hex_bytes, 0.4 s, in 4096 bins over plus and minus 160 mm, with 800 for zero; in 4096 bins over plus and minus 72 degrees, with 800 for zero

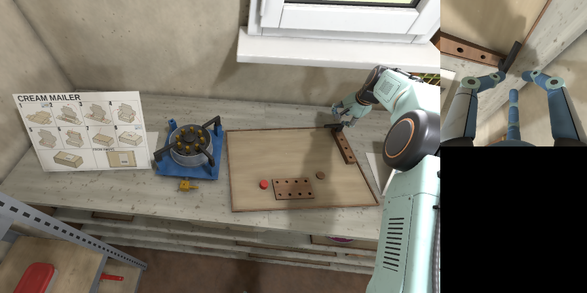R 492 605 593, 10 93 36, -3 -35 93, 34, tips 0 -25 147, 22 12 147, -21 13 147. Base. Camera 1545, 0 81 59, 100 0 0

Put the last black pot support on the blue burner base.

7917E18E07F77FE7E7C37800800800800800800800800800800800800
